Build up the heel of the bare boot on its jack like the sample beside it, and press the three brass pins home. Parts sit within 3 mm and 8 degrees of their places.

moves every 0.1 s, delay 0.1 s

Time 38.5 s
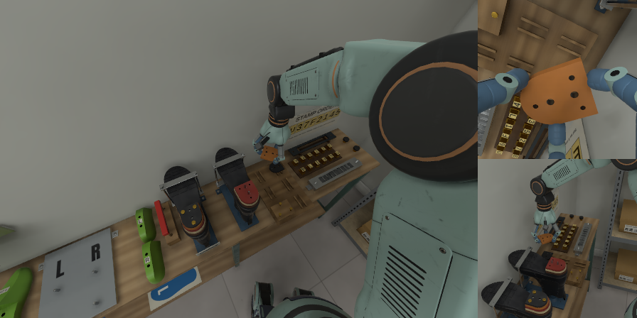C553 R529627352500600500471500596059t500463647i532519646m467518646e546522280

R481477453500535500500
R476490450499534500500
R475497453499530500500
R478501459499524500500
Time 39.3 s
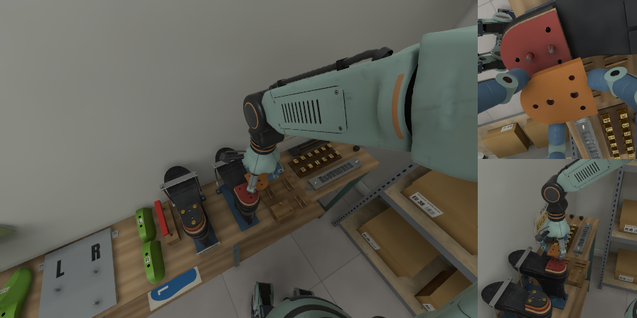C553 R515618320500600500540500592059t500463647i532519646m467518646e548509254

hold
hold
R495500496
R489500491
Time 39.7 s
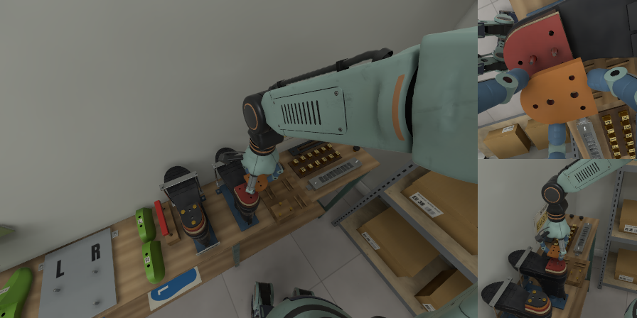C553 R514618320500600500540500592059t500463647i532519646m467518646e548509254

R487500490499500500500
R487502490
R490504493
R494505495500500501500
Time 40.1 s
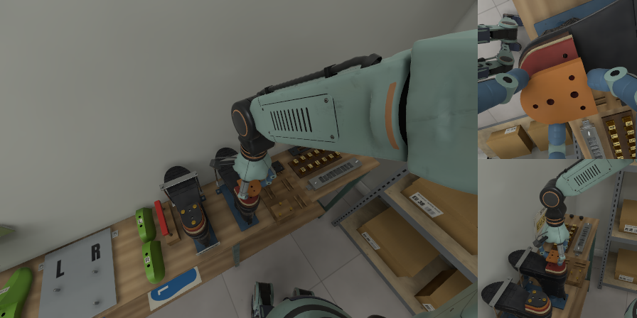C553 R509619315500600499540501592059t500463647i532519646m467518646e547509253

R497505498
R499505499
R499505500
R500505500
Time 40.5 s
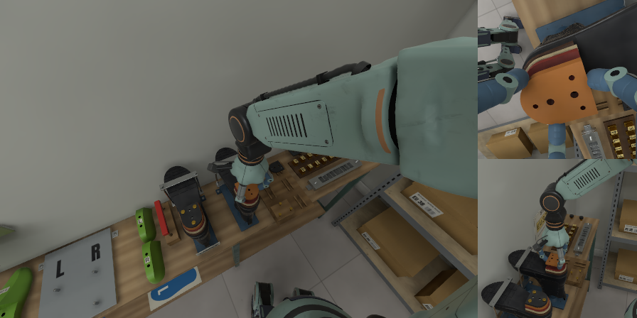C553 R507621314499600499540501592059t500463647i532519646m467518646e546509254

hold
Ri494495498
R500500500
hold
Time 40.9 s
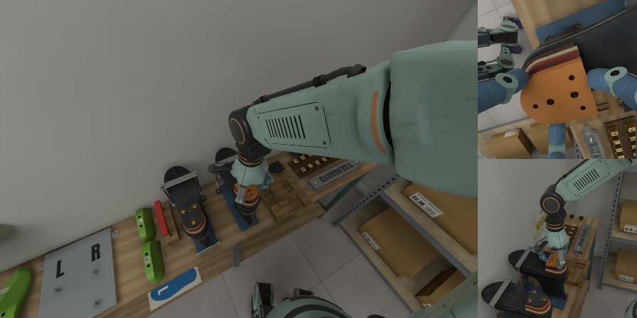C553 R507622314499600499540501592059t500463647i532519646m468518646e546509254

hold
R500502500
R500505500
R500505500
R500504500t500505499i495497499m505497499
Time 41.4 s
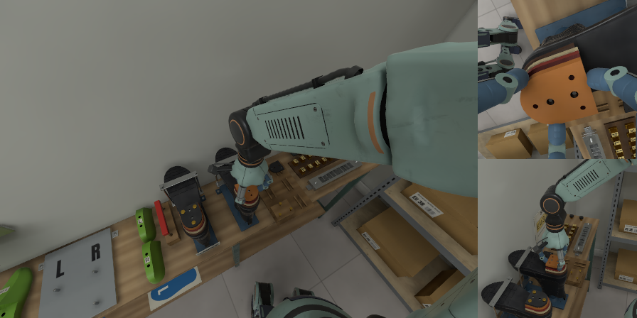C553 R507624314499600499540501592059t500463647i532518646m468518646e546510255

R500502500t500502500i498499500m502499500
Rt500499500i501501500m499501500
Rt500497500i503501500m497502500
Rt500496500i503502500
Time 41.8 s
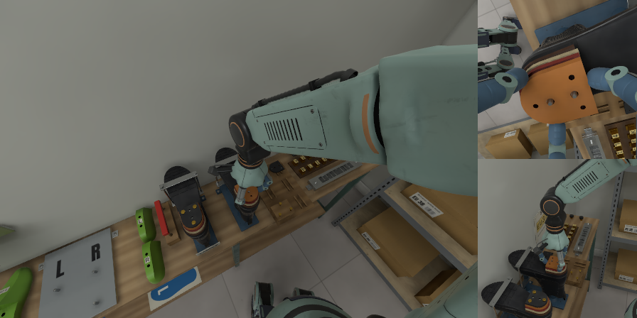C553 R507624314499600499540501592062t500461647i534520647m466519647e545510255

Ri502501500m498501500
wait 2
R500499500
R500492500
R502484502t500502499i499499500m501499500
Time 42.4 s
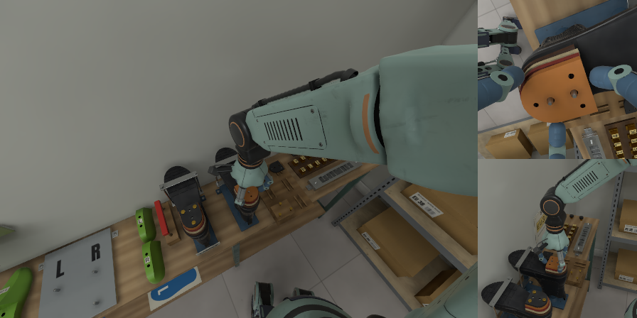C553 R507624314499600499540501592067t500458647i535520647m465520646e546510254

R510481514500499500500t500501500i499500500m501500500
R520483527
R527491537500498500500
R530499541500496499500
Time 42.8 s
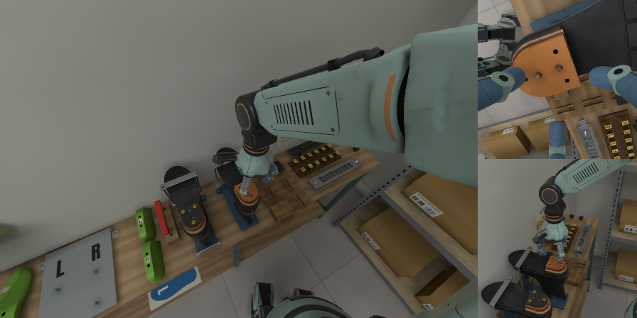C553 R513616322499600499539501592065t500459647i535520647m465520646e547510257

R531502542500495499500
R531503543501496500500
R531506543501496500500
R530510541501496499500
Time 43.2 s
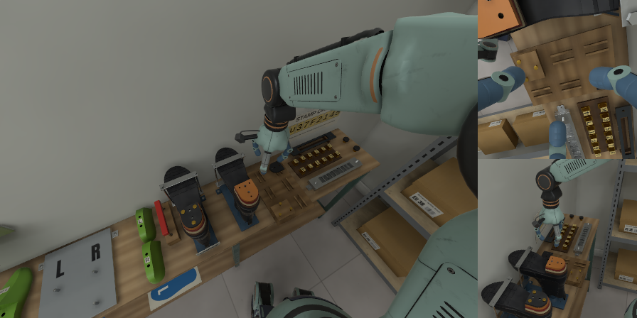C553 R525617339499600499534502594065t500459647i535520647m465520646e548514265

R527518540501496499500
R524526537501496499500
R519535532501496499500
R515542527501496500500
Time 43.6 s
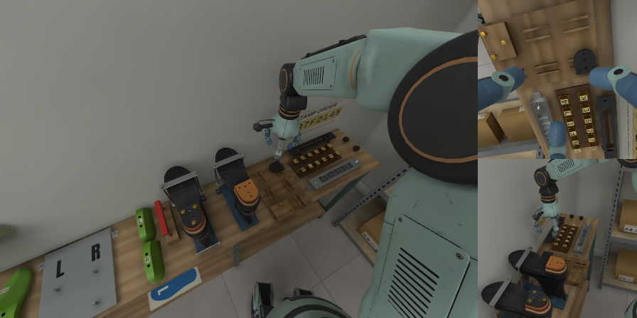C553 R537624356499600499528501596065t500459647i535520647m465520646e549522280

R511547522501496500500
R508550519501496499500
R506550518501497499500
R506551517501498500500
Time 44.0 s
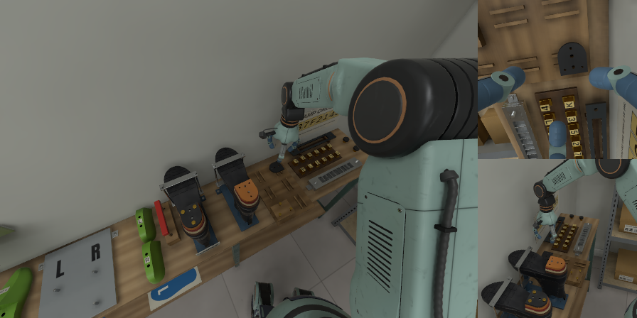C553 R543647367500600499521501598065t500459647i535520647m465520646e550537297

R505549514
R504546511501499500500
R502536506
R501525502
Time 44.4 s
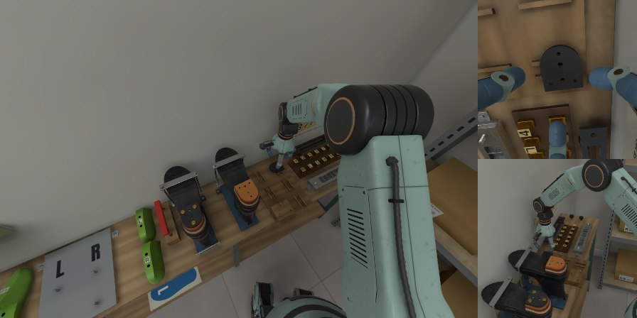C553 R545665372500600499520501598065t500459647i535520647m465520646e550548305

R500512500
hold
R500500500
hold
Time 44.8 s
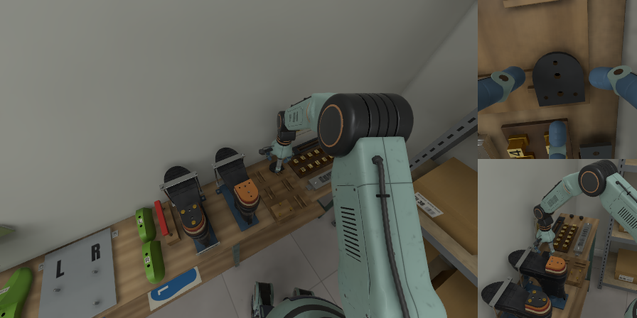C553 R545672373500600500519500598065t500459647i535520647m465520646e550552307

R500501500
R500507501499500500500
R500513501
R501513501
R501511500
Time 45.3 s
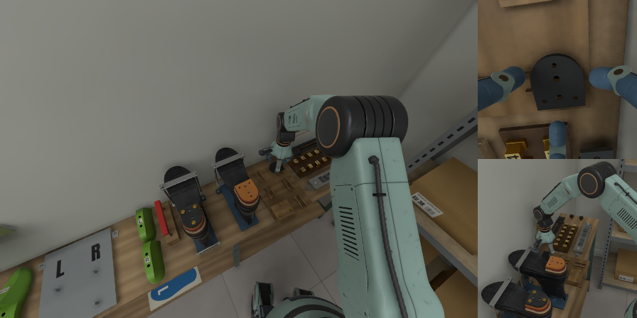C553 R545675373500600499519501598065t500459647i535520647m465520646e550554308

R500509500
R500508500t500506500i496497500m504497500
hold
R500501500t500506500i496497500m504497500
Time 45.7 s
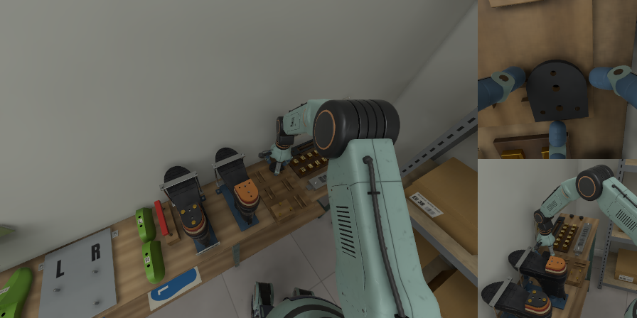C553 R545679373500600499519501598064t500460647i534520647m466520647e550557310

Rt500501500i499499500m504498500
Rt500504499i496498499m504498499
Rt500507498i492495498m507496498
R500499500
R500492500t500507498i492495498
R500483500m506496498
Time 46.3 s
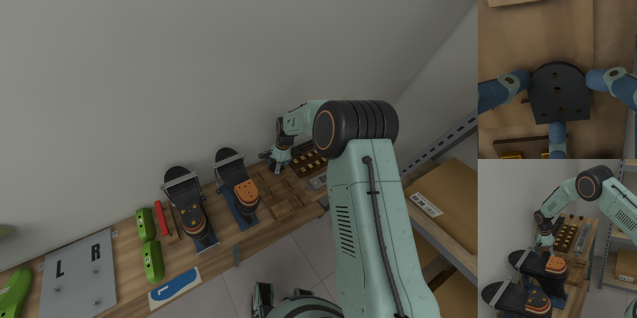C553 R545679373500600499519501598056t500465647i531518647m469518646e550557310

R498468498
R497454495
R494445491499496500500
R492444488499491500500
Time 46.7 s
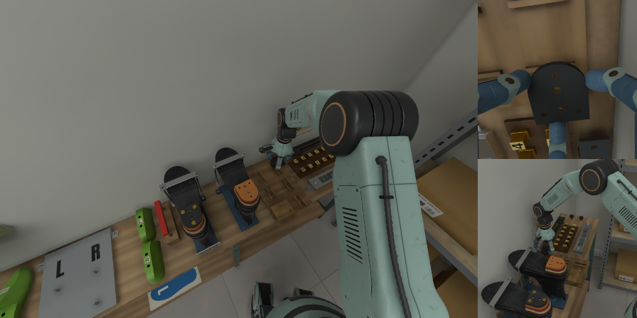C553 R544663372500600499519501598055t500465647i531518647m470518646e550544302

R491443487500481500500
R491443486500471500500
R489445484499466500500
R486447480499465500500
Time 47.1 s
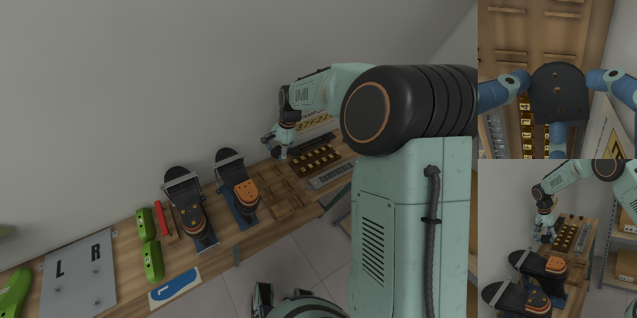C553 R540638366500600500486500599055t500465647i531518647m470518646e549530290

R480454473499465500500
R475462465499465500500
R470476460499465500500
R467487456499465500500
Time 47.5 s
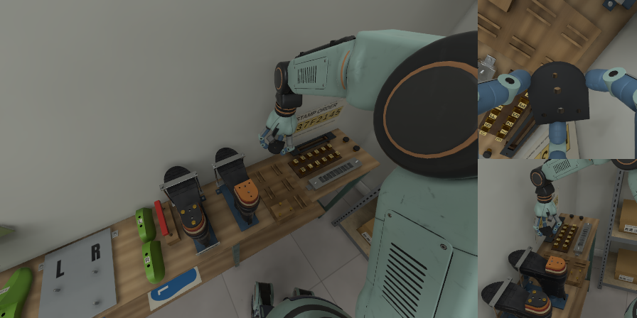C553 R533621355501600500443501582055t500465647i531518647m470518646e547521278

R464495454499465500500
R464499454499466500500
R467501456499470500500
R471502461499476500500
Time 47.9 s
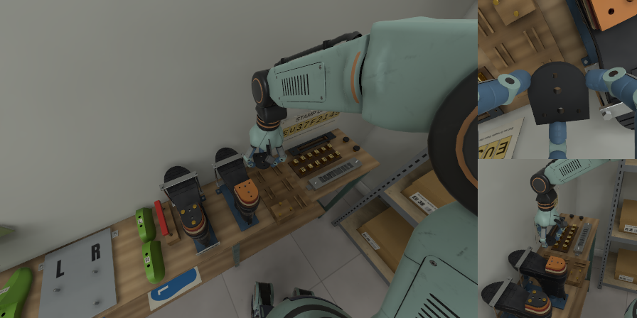C553 R516618334502600500408502538055t500465647i531518647m470518646e545512262

R479502471499485501500
R486501482500494501500
R493500491
R498500497499500500500
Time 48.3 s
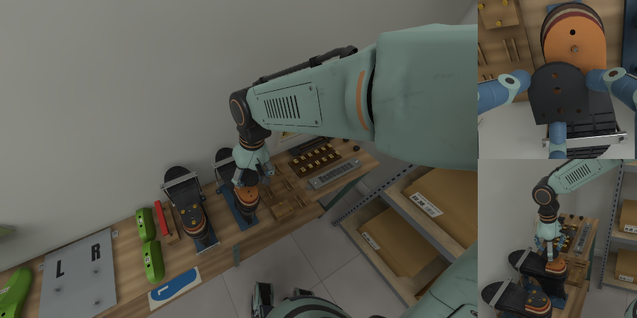C553 R508618323501600500402501520055t500465647i531518647m470518646e545511258

hold
hold
R500500495499500501500
R500500489
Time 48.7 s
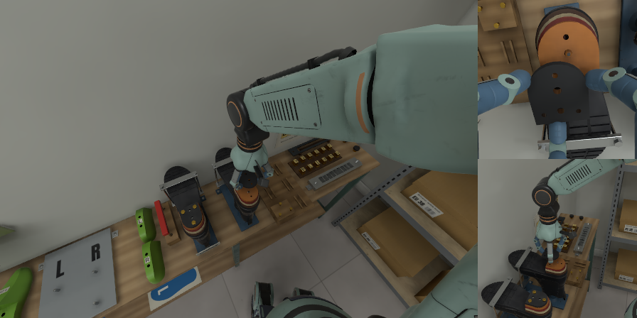C553 R508618322502600500402502520055t500465647i531518647m470518646e545511257

R500500486499500500500
R500501487498500500500
R500503490
R500504494
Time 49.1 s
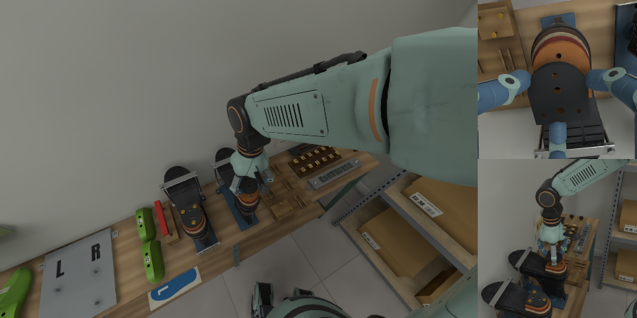C553 R508619317501600498402501520055t500465647i531518647m470518646e546510255

R500504497
R499505499
R499506499
R500505500
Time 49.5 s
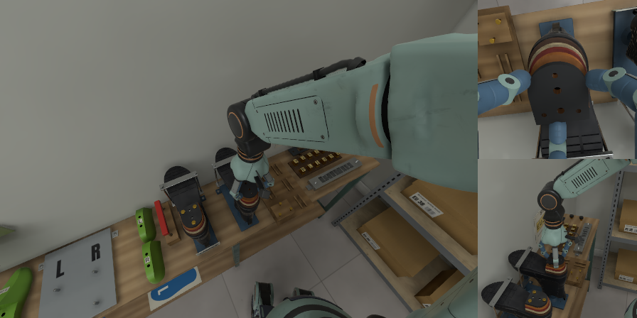C553 R508621315501600497402501520055t500465647i531518647m470518646e546510255

R501503500
hold
hold
hold
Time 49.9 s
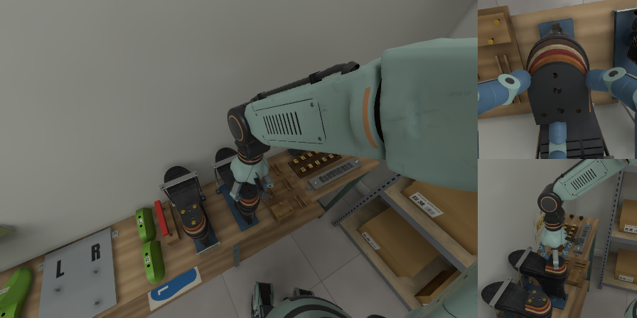C553 R508622315501600497402501520055t500465647i531518647m470518646e545510255

R499501500
R499502499t500505499i495496498m505496499
Rt500502500i498499500m502499500
Rt500499500i501501500m499501500
Rt500497500i503502500m497502500
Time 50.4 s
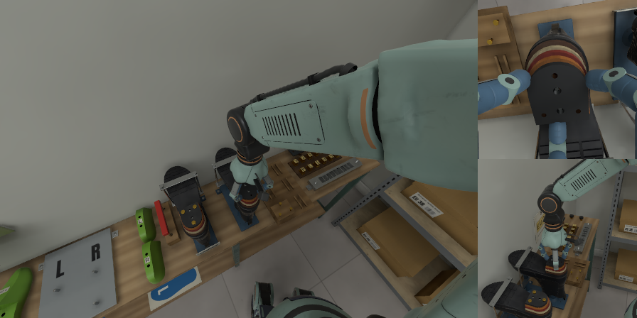C553 R508622315501600497402501520056t500465647i531519647m469518646e545510256

Rt500496500i503502500
hold
Ri501500500
hold
R500499501m499500500
R500492500
